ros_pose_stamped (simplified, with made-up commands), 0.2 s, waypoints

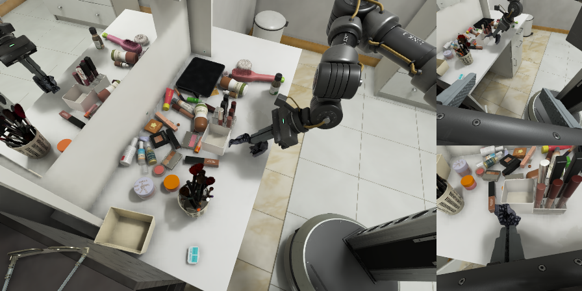R 381 -535 101, 63 -35 -70, -49 -87 0, 3. L 485 14 310, -30 -79 -53, -84 48 -25, 110. Camera 658 -264 663, -25 -45 -86, -90 44 3
right_pose: {position: {x: 0.3808, y: -0.5355, z: 0.1014}, orientation: {x: 0.891, y: -0.234, z: 0.377, w: 0.097}}
right_gripper: {position: 0.0028}
left_pose: {position: {x: 0.4854, y: 0.0140, z: 0.3100}, orientation: {x: 0.384, y: -0.785, z: 0.333, w: 0.354}}
left_gripper: {position: 0.1100}

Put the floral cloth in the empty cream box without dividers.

right_pose: {position: {x: 0.3867, y: -0.5286, z: 0.1032}, orientation: {x: 0.893, y: -0.227, z: 0.377, w: 0.096}}
right_gripper: {position: 0.0000}
left_pose: {position: {x: 0.4865, y: 0.0146, z: 0.3094}, orientation: {x: 0.385, y: -0.785, z: 0.333, w: 0.354}}
